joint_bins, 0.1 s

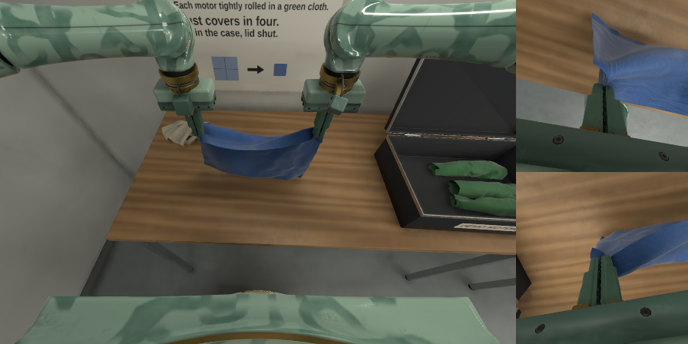R joints 109 33 -105 98 131 -98 92, 477 -148 298, 1 0 -100, 0 100 0, 2. L joints 107 32 -104 96 131 -100 92, 482 148 295, -1 0 -100, 1 -100 0, 2. Torso joints 400. Base. Head 0 54. Camera 119 0 626, 58 0 -81, 0 -100 0

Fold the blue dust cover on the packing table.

132 129 128 131 132 126 130 7 132 129 128 131 132 126 131 7 128 128 128 128 128 128
